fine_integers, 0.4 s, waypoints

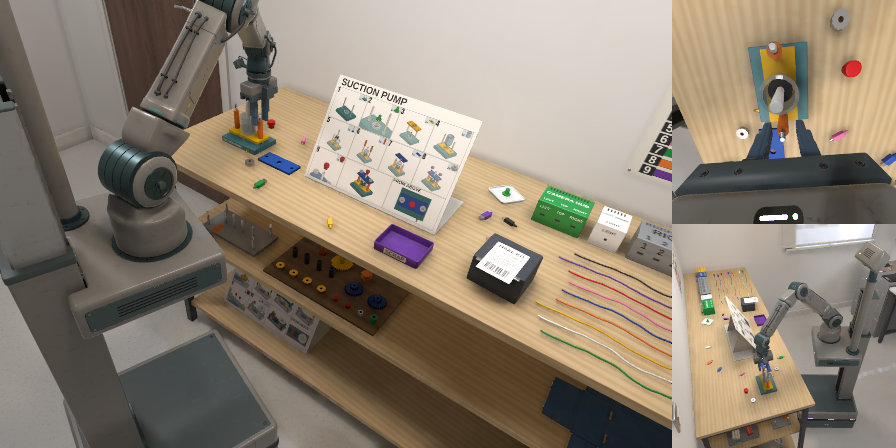R 507 342 99, -1 -1 -100, 95 32 -1, 33. Base. Camera -116 -840 751, 49 61 -62, 81 -58 7
50728,34223,9940,-18323,-25452,163,3339,0,0,0

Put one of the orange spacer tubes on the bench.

50755,34137,8261,-18343,-25452,114,3339,1,0,1
